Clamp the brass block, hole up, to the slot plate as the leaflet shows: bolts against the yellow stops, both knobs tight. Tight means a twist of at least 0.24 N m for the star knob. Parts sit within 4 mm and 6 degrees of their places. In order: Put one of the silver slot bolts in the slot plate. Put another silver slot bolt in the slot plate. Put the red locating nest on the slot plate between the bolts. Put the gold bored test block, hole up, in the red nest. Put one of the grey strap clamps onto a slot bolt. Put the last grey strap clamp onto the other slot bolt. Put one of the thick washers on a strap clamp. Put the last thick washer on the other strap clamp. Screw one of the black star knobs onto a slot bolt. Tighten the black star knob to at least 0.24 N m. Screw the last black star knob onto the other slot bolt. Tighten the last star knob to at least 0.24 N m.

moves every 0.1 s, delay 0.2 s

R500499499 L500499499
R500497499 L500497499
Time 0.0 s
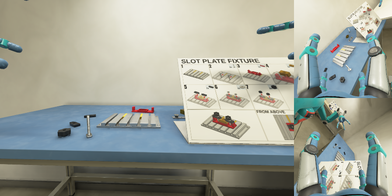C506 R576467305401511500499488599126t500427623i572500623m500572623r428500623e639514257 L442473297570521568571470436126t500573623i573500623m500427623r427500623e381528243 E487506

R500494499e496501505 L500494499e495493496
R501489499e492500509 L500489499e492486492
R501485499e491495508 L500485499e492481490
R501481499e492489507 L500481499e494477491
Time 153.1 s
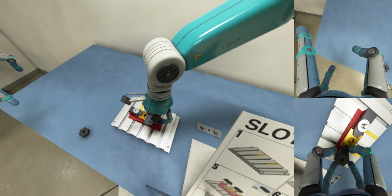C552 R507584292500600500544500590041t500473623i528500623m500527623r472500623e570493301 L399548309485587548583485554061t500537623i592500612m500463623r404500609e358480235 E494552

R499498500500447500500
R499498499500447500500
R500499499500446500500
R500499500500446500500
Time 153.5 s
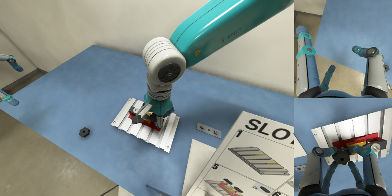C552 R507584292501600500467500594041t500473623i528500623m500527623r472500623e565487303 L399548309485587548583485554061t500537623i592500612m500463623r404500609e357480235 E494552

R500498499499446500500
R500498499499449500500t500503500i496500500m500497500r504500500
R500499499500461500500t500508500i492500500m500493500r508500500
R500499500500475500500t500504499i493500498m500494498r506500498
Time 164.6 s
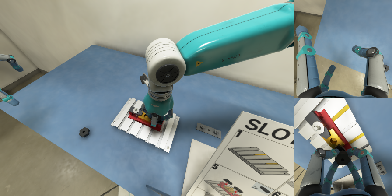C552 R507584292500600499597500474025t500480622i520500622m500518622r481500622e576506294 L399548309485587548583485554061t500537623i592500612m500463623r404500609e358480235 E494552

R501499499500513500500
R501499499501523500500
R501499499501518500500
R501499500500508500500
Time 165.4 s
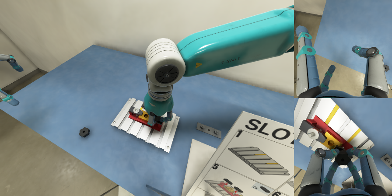C552 R507584292500600499588499453026t500479622i520500622m500519622r480500623e577508293 L399548309485587548583485554061t500537623i592500612m500463623r404500609e358480235 E494552

Rt500499500i501500500m500501500r499500500
Rt500498500i502500500m500502500r498500500
R500499499t500497500i503500500m500503500r497500500
Rt500497500i504500500m500504500
Rr497500499
Ri504500500m500504500r497500500
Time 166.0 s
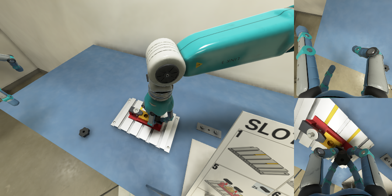C552 R507584292500600499588499452033t500476622i523500623m500521622r477500623e577508293 L399548309485587548583485554061t500537623i592500612m500463623r404500609e358480235 E494552

Rt500499500i503500500m500504500r497500500
Rt500498500r497500500
Ri502500500m500503500r498500500
Rt500499501m500502501
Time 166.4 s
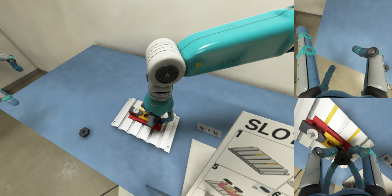C552 R507584292500600499588499452039t500474622i527500623m500526622r474500623e577508293 L399548309485587548583485554061t500537623i592500612m500463623r404500609e358480235 E494552

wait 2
Lt500502501i503500497m500498500r501500500
Lt500511503i498500502m500490502r506500505
Lt500520503i489500507m500477503r514500510
Lt500528500i483500510m500470500r518500511
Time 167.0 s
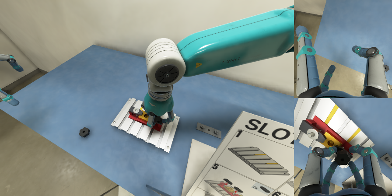C552 R507584292500600499588499452043t500472623i528500623m500528623r472500623e577508293 L399548309485587548583485554063t500538623i592500612m500462623r406500610e358480235 E494552

Lt500525497i484500508m500474497r516500508
Lt500516497r509500504
Li495500502m500493498r502500500
Lr498500498
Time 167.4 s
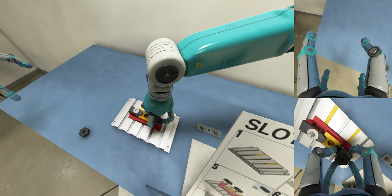C552 R507584292500600499588499452043t500472623i528500623m500528623r472500623e577508293 L399548309485587548583485554123t500568624i576500622m500432624r427500624e358480235 E494552

Lr497500497
R500495500 L503499497501498498500t500489500i491500500m500509500r505500497
R500488500 L509499494501494496500t500487500i488500500m500512500r509500497
R506480502501500500500 L520501489502488491500t500489500i489500500m500511500
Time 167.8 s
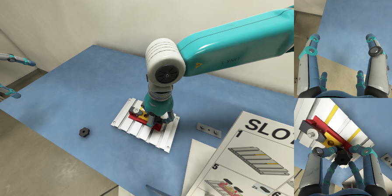C552 R507584292500600499588499452043t500472623i528500623m500528623r472500623e577508293 L399548309485587548583484554126t500572623i572500623m500427623r431500626e357480235 E494552

R516472507503500499500 L533505483504480485500t500493500i489500500m500511500r508500499
R528471512506500499500 L540512478504475481500t500494500i489500500m500511500r511500500
R539475516508500499500 L543519476503473479500t500495500i489500500m500511500r512500500
R544478518509500499500 L542526476500473480500t500494500i489500500m500511500r511500500
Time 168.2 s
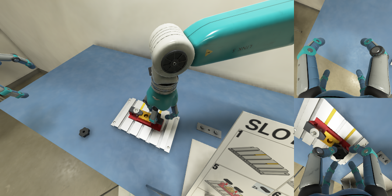C552 R512575294501600502588500452043t500472623i528500623m500528623r472500623e584502295 L410550304489587548565469570102t500558624i558500623m500442623r442500623e360490235 E494552

R546478519509500499500 L539533478495474482500t500494500i489500500m500511500r511500500
R546479520509500499500 L535538481489476485500t500493500i488500500m500512500r512500500e526542502
R545479520509500499500 L532541483484477487500t500492500i488500500m500512500r512500500e529537507
R545479520509500499500 L529542485480479490500t500492500i488500500m500512500r512500500
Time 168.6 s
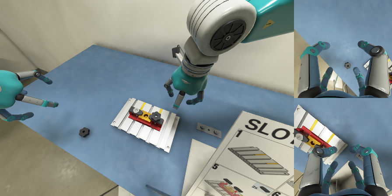C552 R531566303502599515588506452043t500472623i528500623m500528623r472500623e603492294 L427563294497591542523460589081t500551624i545500623m500455623r455500623e369509233 E494552

R546479520509500499500 L527542486477480493500t500492500i495500500m500505500r505500500
R545479520509500499500 L522534489479484496500t500489500i494500500m500506500r506500500
R545479519509500498500 L515523492485489498500t500488500
R546479519509500498500 L507513496491494499500t500496499i492500498m500508498r508500498
